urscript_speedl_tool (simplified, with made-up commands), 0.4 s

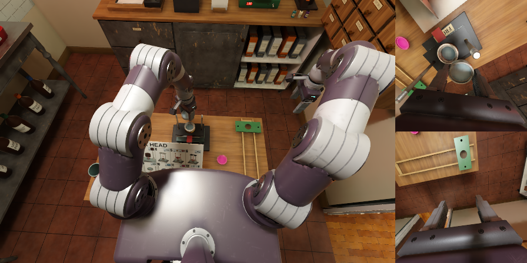R 429 621 453, 0 100 0, 6 0 100, 67. L -54 737 474, 0 100 1, -70 -1 71, 55. Base. Head 3 63. Camera 934, 0 89 45, 100 0 0

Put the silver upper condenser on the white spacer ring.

right: speedl(in_tool([0.000, 0.000, 0.000, 0.00, 0.00, 0.00]), a=5)
right: rq_move(74)
left: speedl(in_tool([0.041, -0.083, -0.004, 0.00, 0.00, 0.00]), a=5)
left: rq_move(132)
set_base([0.000, 0.000, 0.000])
set_head([0.00, 0.00])
